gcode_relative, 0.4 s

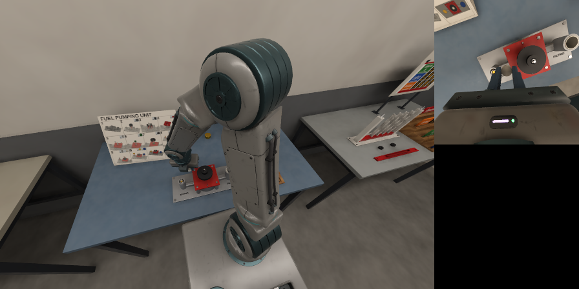R 393 146 169, 23 -8 -97, -34 -94 0, 23. Base. Camera -2 127 758, 63 -19 -75, -29 -96 0

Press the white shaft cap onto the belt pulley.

G91 G1 X-10.8 Y-61.5 Z-1.7 A0.5 B-0.1 C-2.5 S0.0
